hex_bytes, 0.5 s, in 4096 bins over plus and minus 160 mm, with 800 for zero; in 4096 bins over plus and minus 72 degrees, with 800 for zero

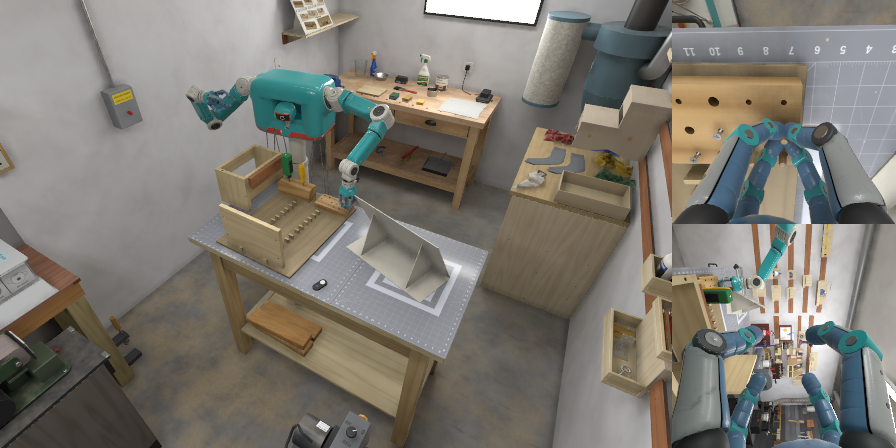R -555 740 1860, 86 1 -51, -36 -69 -62, 55, tips 0 -35 123, 34 0 123, 0 34 123, -34 0 123. L 57 1110 1490, -1 100 0, 97 1 24, 2, tips 0 7 122, 7 0 123, 0 -8 123, -8 0 123. Base. Camera 2123, 0 63 77, 100 0 0

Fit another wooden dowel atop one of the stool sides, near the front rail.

8008008008008008008F380080080080080080080080080080080080082B7E966D800800800FFF800800800800800800800800800800800800800800800
